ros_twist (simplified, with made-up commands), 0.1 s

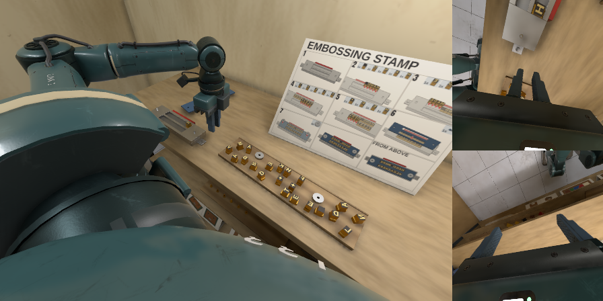R 260 -404 257, 0 0 -100, 0 100 0, 110. L 350 430 67, 0 0 -100, 95 31 0, 19. Base. Head 49 47. Camera 81 61 438, 45 52 -73, 76 -65 0

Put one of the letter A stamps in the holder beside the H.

right_twist: {linear: {x: 0.000, y: 0.000, z: 0.000}, angular: {x: 0.00, y: 0.00, z: 0.00}}
right_gripper: {position: 0.110}
left_twist: {linear: {x: 0.082, y: -0.224, z: -0.006}, angular: {x: -0.01, y: -0.03, z: 0.33}}
left_gripper: {position: 0.019}
cmd_vel: {linear: {x: 0.000, y: 0.000}, angular: {z: 0.00}}
head: {pan: 0.00, tilt: 0.00}
